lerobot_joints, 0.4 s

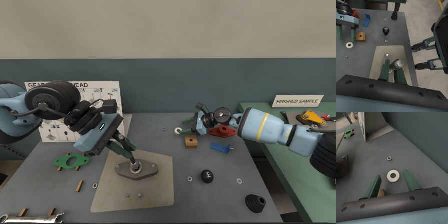R joints 90 37 -90 79 -61 33 -60, 584 -79 812, 20 77 -61, 96 -27 -1, 60. L joints 108 57 -81 129 -69 64 -37, 356 110 999, -16 -59 -79, -97 26 0, 13. Torso joints 425. Base. Head 0 46. Camera 185 0 1335, 70 0 -72, 0 -100 0
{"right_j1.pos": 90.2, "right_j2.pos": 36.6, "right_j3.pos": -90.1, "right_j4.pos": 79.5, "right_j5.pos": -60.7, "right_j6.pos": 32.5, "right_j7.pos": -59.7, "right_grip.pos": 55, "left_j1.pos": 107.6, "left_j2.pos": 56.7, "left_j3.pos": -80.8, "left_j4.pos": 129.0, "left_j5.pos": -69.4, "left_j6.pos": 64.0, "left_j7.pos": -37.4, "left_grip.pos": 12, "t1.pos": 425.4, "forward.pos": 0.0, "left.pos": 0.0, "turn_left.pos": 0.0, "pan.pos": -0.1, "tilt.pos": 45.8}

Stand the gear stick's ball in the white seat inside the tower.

{"right_j1.pos": 90.1, "right_j2.pos": 36.6, "right_j3.pos": -90.1, "right_j4.pos": 79.5, "right_j5.pos": -60.7, "right_j6.pos": 32.5, "right_j7.pos": -59.7, "right_grip.pos": 55, "left_j1.pos": 106.5, "left_j2.pos": 56.9, "left_j3.pos": -81.3, "left_j4.pos": 128.9, "left_j5.pos": -70.5, "left_j6.pos": 63.3, "left_j7.pos": -38.1, "left_grip.pos": 0, "t1.pos": 425.5, "forward.pos": 0.0, "left.pos": 0.0, "turn_left.pos": 0.0, "pan.pos": 0.0, "tilt.pos": 45.8}
